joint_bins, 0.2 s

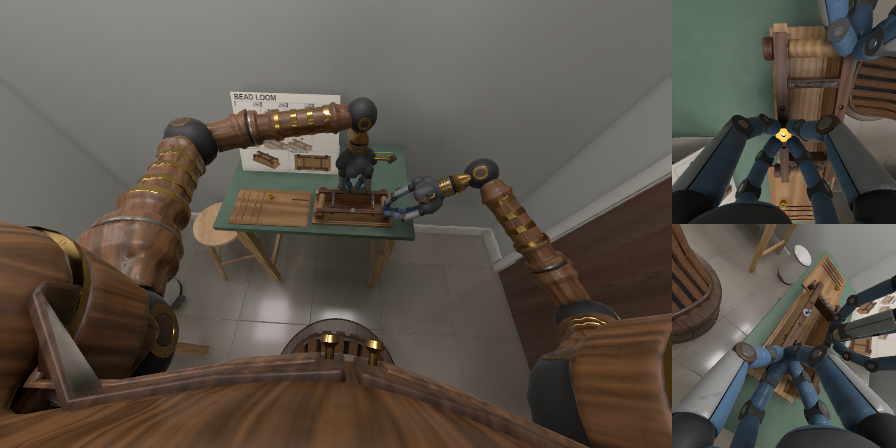R joints 69 49 -87 113 93 -78 34, 572 -118 93, -5 76 -64, 100 7 0, 7, tips 0 -14 178, 11 -1 178, 2 13 179, -7 1 173. L joints 26 78 -90 100 78 -92 122, 647 8 100, 0 0 -100, -68 -74 0, 18, tips 0 19 178, 19 -1 178, -1 -19 178, -19 0 178. Torso joints 296. Base. Camera 104 7 726, 52 6 -85, 12 -99 0

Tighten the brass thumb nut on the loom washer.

128 128 128 128 128 128 128 0 128 128 128 128 128 128 128 128 128 128 128 128 128 132 124 128 131 133 53 5 128 128 128 128 128 128 128 128 128 128 128 128 128 128 128 128
